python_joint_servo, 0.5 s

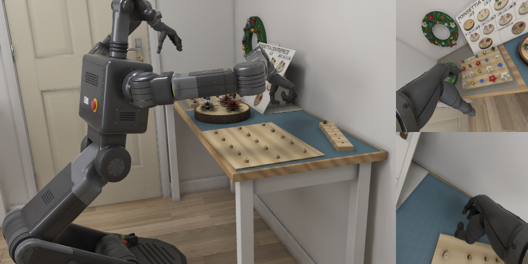R joints 107 40 -90 90 59 -85 78, 640 -229 76, 0 1 -100, 89 -46 -1, 12, tips 17 28 106, 18 66 108, 6 44 74, -10 40 66, -21 39 59. L joints 116 73 -62 102 85 -98 28, 477 395 264, 0 0 -100, -100 0 0, 96, tips 15 12 123, 21 -106 124, 4 -106 125, -13 -107 122, -28 -104 102. Torso joints 159. Base. Camera -470 -1451 501, 48 82 -30, 85 -52 -5
right.servo_j([1.873, 0.691, -1.574, 1.569, 1.024, -1.489, 1.364])
right.gripper.move(0.012)
right.move_thumb(0.017, 0.028, 0.106)
right.move_index(0.018, 0.066, 0.108)
right.move_middle(0.006, 0.044, 0.074)
right.move_ring(-0.010, 0.040, 0.066)
right.move_little(-0.021, 0.039, 0.059)
left.servo_j([2.031, 1.271, -1.085, 1.788, 1.486, -1.706, 0.485])
left.gripper.move(0.096)
left.move_thumb(0.015, 0.012, 0.123)
left.move_index(0.021, -0.106, 0.124)
left.move_middle(0.004, -0.106, 0.125)
left.move_ring(-0.013, -0.107, 0.122)
left.move_little(-0.028, -0.104, 0.102)
torso.move(0.159)
base.move(0.000, 0.000, 0.000)

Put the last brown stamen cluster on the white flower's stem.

right.servo_j([1.877, 0.626, -1.613, 1.279, 1.004, -1.558, 1.487])
right.move_index(0.018, 0.067, 0.108)
right.move_middle(0.007, 0.044, 0.074)
left.servo_j([2.034, 1.271, -1.084, 1.787, 1.487, -1.709, 0.484])
torso.move(0.158)
